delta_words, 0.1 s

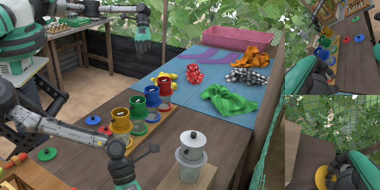R -13 617 370, 0 100 -1, 43 -1 -91, 18, tips 15 31 124, 24 64 125, 6 64 125, -10 40 66, -22 39 60. L -20 429 1125, 0 100 0, 7 0 100, 5, tips 15 -32 124, 15 -61 125, 6 -44 74, -10 -40 66, -21 -39 60. Base. Camera 649, -1 51 86, 100 1 0

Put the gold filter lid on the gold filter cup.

R down 2 tipaway 0 close 8t500505500i500496500m500496500r500500500l500500500 L right 0 open 1t500500500i500499500m500500500r500500500l500500500 B500500500
